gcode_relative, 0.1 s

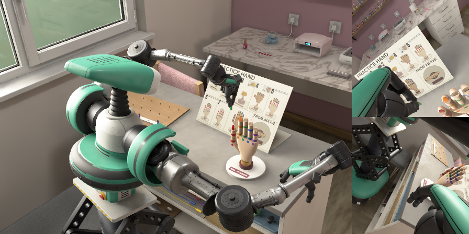R 330 -529 175, 1 0 -100, -6 100 0, 65, tips 15 7 124, 24 87 126, 7 87 125, -10 41 66, -21 39 60. L 477 -117 277, 4 1 -100, -99 -14 -4, 0, tips 16 -38 125, 17 -51 125, 6 -45 62, -10 -43 56, -22 -42 51. Base. Camera -523 -998 1037, 54 66 -52, 75 -65 -5

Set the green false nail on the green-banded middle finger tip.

T1 G91 G1 X0.0 Y0.0 Z0.0 A0.0 B0.0 C0.0 S65.8
T2 G91 G1 X-1.2 Y-19.8 Z5.0 A0.0 B-0.1 C-0.3 S0.0
